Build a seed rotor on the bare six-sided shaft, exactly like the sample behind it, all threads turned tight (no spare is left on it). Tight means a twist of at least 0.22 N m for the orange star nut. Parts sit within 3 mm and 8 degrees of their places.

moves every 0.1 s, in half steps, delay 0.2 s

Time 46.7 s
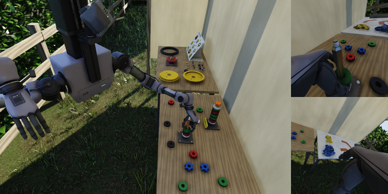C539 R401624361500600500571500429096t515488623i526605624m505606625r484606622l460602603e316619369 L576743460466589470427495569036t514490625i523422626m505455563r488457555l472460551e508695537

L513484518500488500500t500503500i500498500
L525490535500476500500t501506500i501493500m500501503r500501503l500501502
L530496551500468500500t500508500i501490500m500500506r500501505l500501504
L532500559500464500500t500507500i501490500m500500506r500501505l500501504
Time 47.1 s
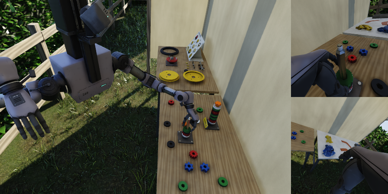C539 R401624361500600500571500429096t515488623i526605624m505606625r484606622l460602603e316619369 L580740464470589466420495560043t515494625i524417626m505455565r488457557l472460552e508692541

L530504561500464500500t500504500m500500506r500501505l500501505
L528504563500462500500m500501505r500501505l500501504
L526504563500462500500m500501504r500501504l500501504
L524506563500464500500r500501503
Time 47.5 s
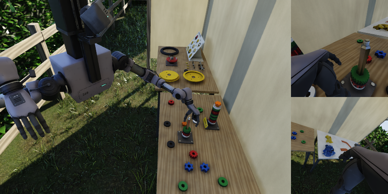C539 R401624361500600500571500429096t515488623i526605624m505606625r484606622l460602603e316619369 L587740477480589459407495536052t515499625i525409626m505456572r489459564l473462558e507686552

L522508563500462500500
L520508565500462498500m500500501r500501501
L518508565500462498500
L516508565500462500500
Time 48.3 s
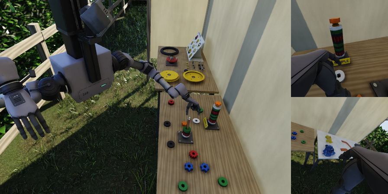C539 R401624361500600500571500429096t515488623i526605624m505606625r484606622l460602603e316619369 L595743503503589455401495485052t515499625i525409626m505456574r489460566l473462559e503676565

L508510566500462500500
L508510566500462500500
L506508564500462500500
L504510564500462500500
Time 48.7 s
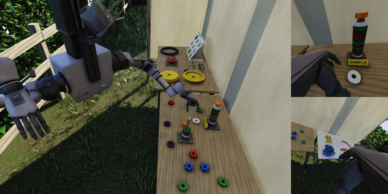C539 R401624361500600500571500429096t515488623i526605624m505606625r484606622l460602603e316619369 L598745519516589458410496456052t515499625i525409626m505456574r489460566l473462559e502671568

L504510564500462500500
L504510566500462500500
L502508564500464500500
L500510566500462500500
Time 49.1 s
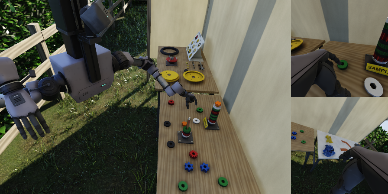C539 R401624361500600500571500429096t515488623i526605624m505606625r484606622l460602603e316619369 L599747533527589464426495433052t515499625i525409626m505456574r489460566l473462559e502669570

L500510564500462500500
L500512564500462500500
L500512564500462500500
L500510562502464500500
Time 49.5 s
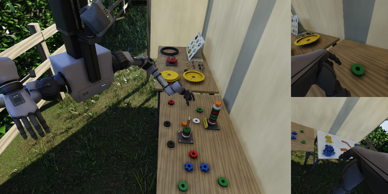C539 R401624361500600500571500429096t515488623i526605624m505606625r484606622l460602603e316619369 L599749547536589472447495415052t515499625i525409626m505456574r489460566l473462559e501669570

L498510564502462500500
L498512564500462500500
L500512562500462500500
L504512562500462500500
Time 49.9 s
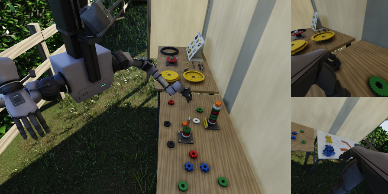C539 R401624361500600500571500429096t515488623i526605624m505606625r484606622l460602603e316619369 L599752559542589481468495405052t515499625i525409626m505456574r489460566l473462559e501673568

L510512562502464500500
L514512558502464500500
L515512546500470500500
L513508528500480500500
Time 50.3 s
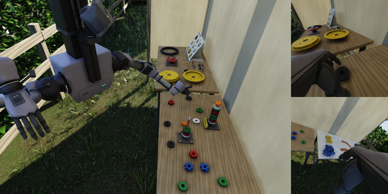C539 R401624361500600500571500429096t515488623i526605624m505606625r484606622l460602603e316619369 L601754573545589494495495400052t515499625i525409626m505456574r489460566l473462559e503680562

L508504514502488500500
L504502504
hold
hold
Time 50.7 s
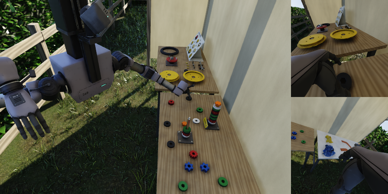C539 R401624361500600500571500429096t515488623i526605624m505606625r484606622l460602603e316619369 L603755577545589498505495400052t515499625i525409626m505456574r489460566l473462559e505683556

hold
hold
L500514498t500498500i500503500
L500528498500502500500t500494500i499506500
L500538496t500491500i499509500
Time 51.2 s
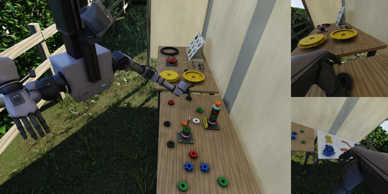C539 R401624361500600500571500429096t515488623i526605624m505606625r484606622l460602603e316619369 L603756577545589498505496400051t515499625i524410626m505456574r489460566l473462559e505684555

L500538498t500490500i499510500
L500530498t500490500i499511500
L500518498t500491500i499511500
L498510500t500502500i500501500
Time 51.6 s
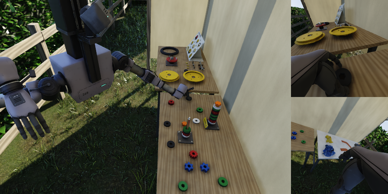C539 R401624361500600500571500429096t515488623i526605624m505606625r484606622l460602603e316619369 L603764576545589498504495400034t515488625i523421626m505456574r489460566l473462559e506690548

Lt501495500i500506499m500500499r500500499l500500499
Lt501487498i499513497m500500497r500500497l500500497
L498504498t501482498i499517497
L498494500t500482498m500500497r500500497
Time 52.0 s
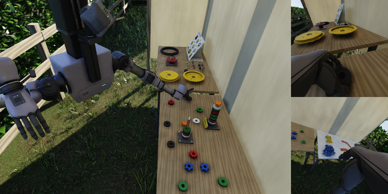C539 R402624361500600500571500429096t515488623i526605624m505606625r484606622l460602603e316619369 L603764576545589497504495400034t515489624i523424625m505456572r489460564l473462558e506690547

L498484498t500480497i498518496m500500497r500500497l500500498
L497474482500502500500t502480497m500500497l500500498
L493472462500508500500m500500497r500500497l500500498
L484466435500512500500t504481498m500500497r500499497l500500498
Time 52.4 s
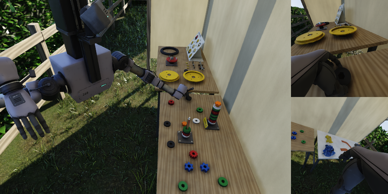C539 R402624361500600500571500429096t515488623i526605624m505606625r484606622l460602603e316619369 L603761574545589497503495400032t513487624i523423626m505456569r489460561l473462555e505688551

L477458415500516500500
L475450405500518500500m500500497r500499498l500499498
L475448405500518502500
L475446405500518502500m500500497r500499498l500499498
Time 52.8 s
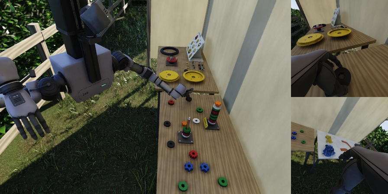C539 R401624361500600500571500429096t515488623i526605624m505606625r484606622l460602603e316619369 L599753559545589493493496400033t513488624i523424626m505456566r488459558l473462553e501683560

L475444405498520500500
L473442407498520500500
L473442407500520502500t504481497m500499499r500499499l500499499
L475442405500520502500
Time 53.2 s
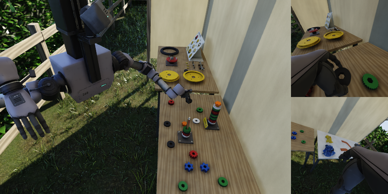C539 R401624361500600500571500429096t515488623i526605624m505606625r484606622l460602603e316619369 L593741539544589487480496402033t513488624i523424625m505456563r488458556l472461551e502676565

L475440407498520500500
L475440411498520500500
L475440411500520500500
L475442407500520500500
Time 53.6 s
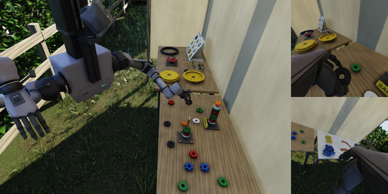C539 R401624361500600500571500429096t515488623i526605624m505606625r484606622l460602603e316618369 L587729519541589481466496406033t514488624i523424626m505455562r488457555l472460551e503676564

L475446405500520500500
L475448407500520500500
L475448403500520500500
L477454399498520500500
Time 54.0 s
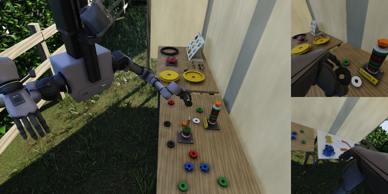C539 R401624361500600500571500429096t515488623i526605624m505606625r484606622l460602603e316618369 L582717500538589476453496412033t514488624i523424626m505455562r488457555l472460551e500692551

L479462397500520500500
L481470397500520500500
L483478395500520500500
L487492406500518500500
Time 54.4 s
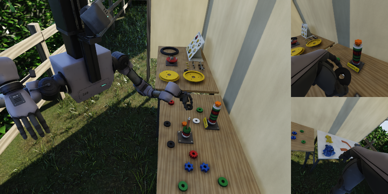C539 R401624361500600500571500429096t515488623i526605624m505606625r484606622l460602603e316618369 L576707475533589469439495421033t514488624i523424626m505455562r488457555l472460551e496708521

L490504420500516500500
L494512450500510500500
L497514478
L500512496
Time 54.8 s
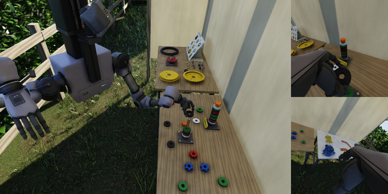C539 R401624361500600500571500429096t515488623i526605624m505606625r484606622l460602603e316618369 L574708461530589467432495427033t514488624i523424626m505455562r488457555l472460551e490712500

hold
L500500500498502500500
hold
hold
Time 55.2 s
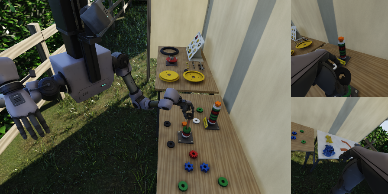C539 R401624361500600500571500429096t515488623i526605624m505606625r484606622l460602603e316619369 L574709461530589466431495427033t514488624i523424626m505455562r488457555l472460551e489712499

hold
hold
L502500502
hold
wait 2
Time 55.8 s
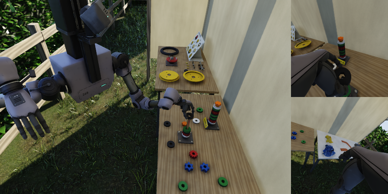C539 R401624361500600500571500429096t515488623i526605624m505606625r484606622l460602603e316619369 L574709461530589466431495428033t514488624i523424626m505455562r488457555l472460551e489712500

L502508498
L506516498500498500500
L504522500
L500522500
L500524500
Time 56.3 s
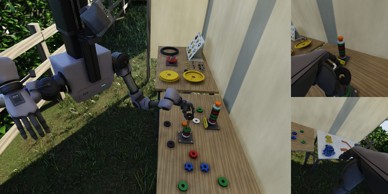C539 R401624361500600500571500429096t515488623i526605624m505606625r484606622l460602603e316619369 L575711461530589466432495427033t514488624i523424626m505455562r488457555l472460551e489713500

L500530500
L500546500
L500562500
L500574500
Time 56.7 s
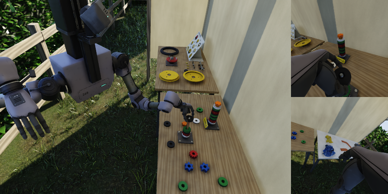C539 R401624361500600500571500429096t515488623i526605624m505606625r484606622l460602603e316619369 L575719461530589466432495427033t514488624i523424625m505455562r488457555l472460551e485714502

L500576500
L500568500
L500554500
L500534502
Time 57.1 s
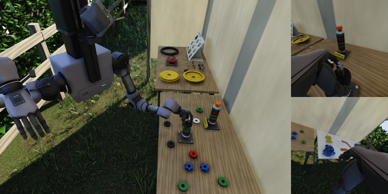C539 R401624361500600500571500429096t515488623i526605624m505606625r484606622l460602603e316619369 L575734460530589466432495427033t514488624i523424625m505455562r488457555l472460551e480715504

L500516502
L500506500
hold
hold
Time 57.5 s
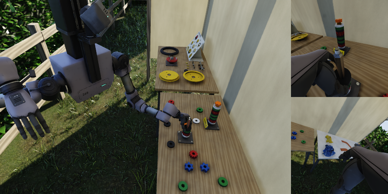C539 R401624361500600500571500429096t515488623i526605624m505606625r484606622l460602603e316619369 L575739461530589466432495427033t515488624i523424625m505455562r488457555l472460551e479716505

hold
L500500500t501490500i499509499
Lt500501500i500501500
Li500499500
L500498500
L500490500t501500500i500499500
L500480506t500501500i500499500
L501474526500502500500t500505500i500495500m500500501r500500501
